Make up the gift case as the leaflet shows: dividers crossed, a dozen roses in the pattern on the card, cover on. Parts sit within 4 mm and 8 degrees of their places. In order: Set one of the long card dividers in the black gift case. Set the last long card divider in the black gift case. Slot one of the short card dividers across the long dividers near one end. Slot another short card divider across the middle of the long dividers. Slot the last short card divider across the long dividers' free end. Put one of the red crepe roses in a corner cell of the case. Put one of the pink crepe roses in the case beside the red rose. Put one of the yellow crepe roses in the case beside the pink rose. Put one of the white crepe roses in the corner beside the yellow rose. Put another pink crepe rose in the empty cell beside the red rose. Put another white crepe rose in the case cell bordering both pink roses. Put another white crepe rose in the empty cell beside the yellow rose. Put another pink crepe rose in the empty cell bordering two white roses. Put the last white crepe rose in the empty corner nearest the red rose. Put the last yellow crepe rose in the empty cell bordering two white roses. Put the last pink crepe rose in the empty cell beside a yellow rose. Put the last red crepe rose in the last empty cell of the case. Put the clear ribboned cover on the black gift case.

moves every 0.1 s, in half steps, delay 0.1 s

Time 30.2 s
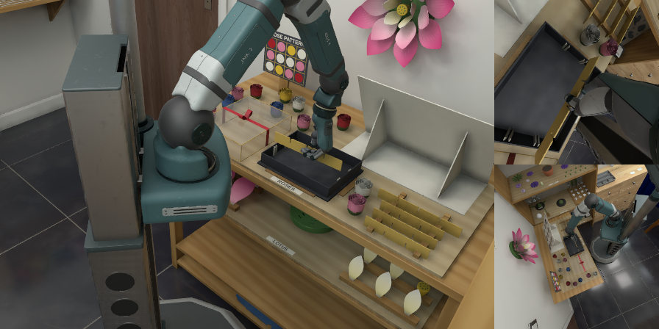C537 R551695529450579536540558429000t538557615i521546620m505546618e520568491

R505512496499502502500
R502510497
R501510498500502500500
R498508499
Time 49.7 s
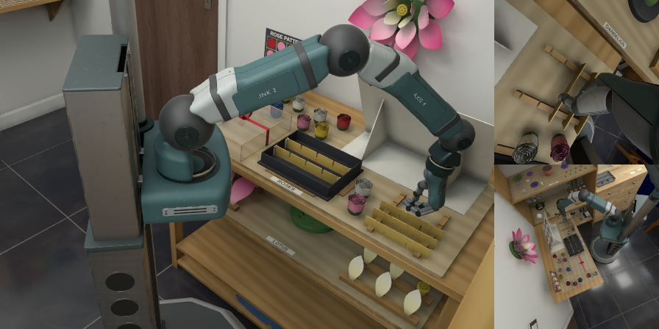C537 R613697477451574545542566437000t548549617i520545620m505546618e550590461

hold
hold
hold
Rt496509496i501502501m500493493
Rt496510495m500488489
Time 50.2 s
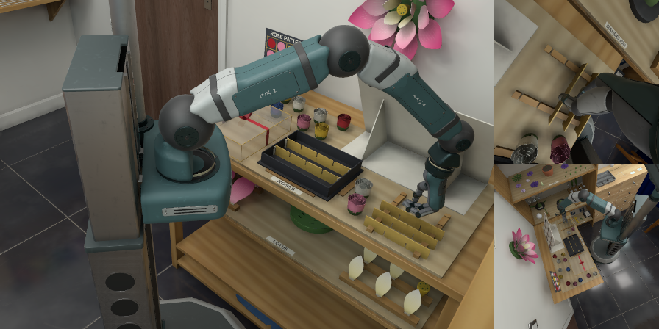C537 R613697478451575545542566437000t548550616i520545620m505546618e550590461

Rm500489490
Rm500494491
Rm500497493
Rm500499494
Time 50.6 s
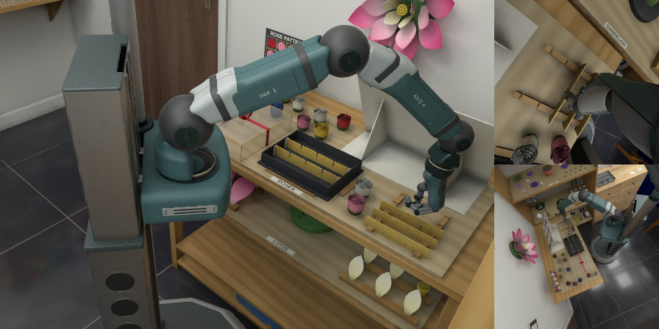C537 R613697478451575545542566437000t544559612i521547621m505533604e550590461

Rm500499494
Rm501499494
Rm501500494
Rm500500494
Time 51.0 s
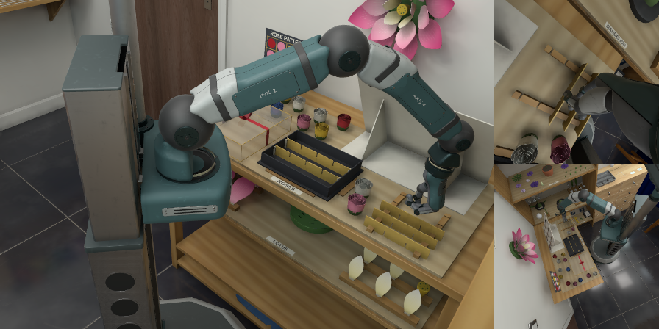C537 R613697478451575545542566437000t544559612i521547621m506532596e550590461

Rt499500500m500501494
Rm500501494
R501502498t500499501m500500498
R499514497t500499501m500500498
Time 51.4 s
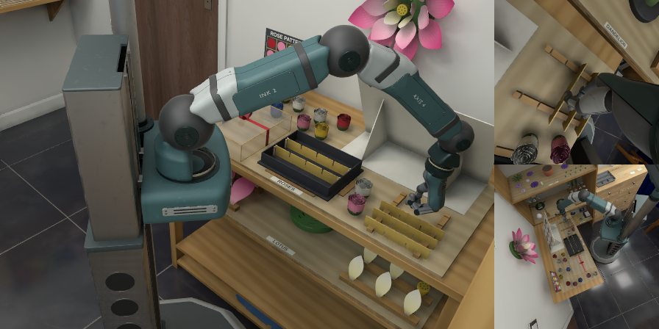C537 R613697478451575545542566437000t543559612i521547621m506533589e550590461

R499528497
R498544499t500499501
R498550499
R500544500
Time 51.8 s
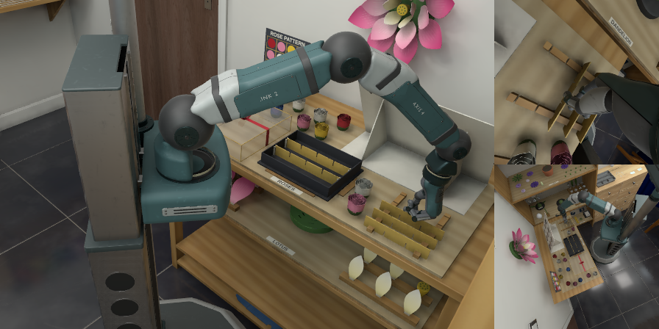C537 R613704477451574545542566437000t543558613i521547621m506533587e552593461

R503530502t500499501
R503516502
hold
Rt500499501
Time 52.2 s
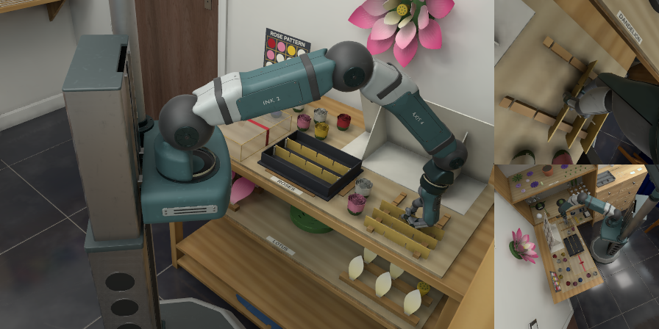C537 R613710477451574545542566437000t543557614i521547621m506533587e554598461

Ri499500500
Rt493499502
Rt493499502
Rt493499502
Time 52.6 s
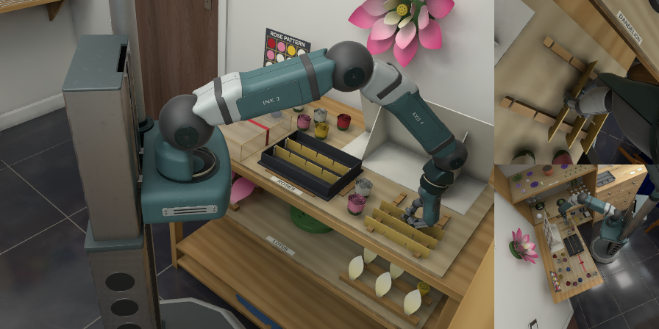C537 R613710477451575545542566437000t540556616i520547621m506533587e554598461

Rt493497502i501500500
Rt493497502
Rt493497502
Rt493500500
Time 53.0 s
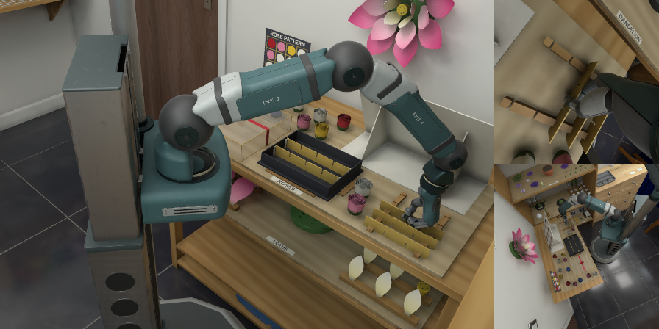C537 R613710477451575545542566437000t536554617i521547621m506533587e554598461

R499500502
R499500502500498500500t495501500
hold
hold
R500484500
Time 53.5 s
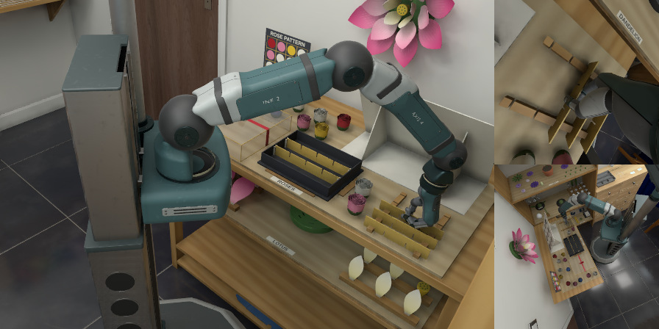C537 R613710477451574545542566437000t536554616i521547621m506533587e554598461

R500462500
R500436500
R497422505500496500500
R486432515503486499500
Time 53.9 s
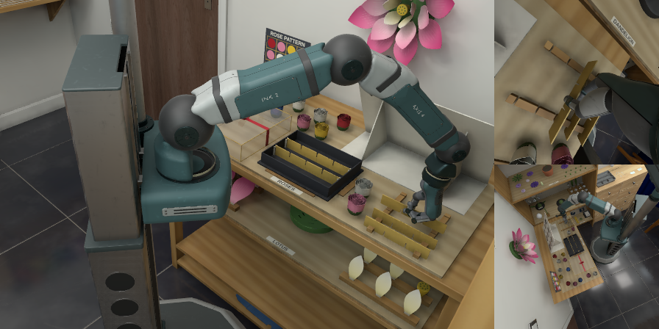C537 R613703478451575545542566437000t536554617i521547621m506533587e552593461

R475454527503474499500
R466476538504466500500
R461490542503462502500
R459498543503460502500
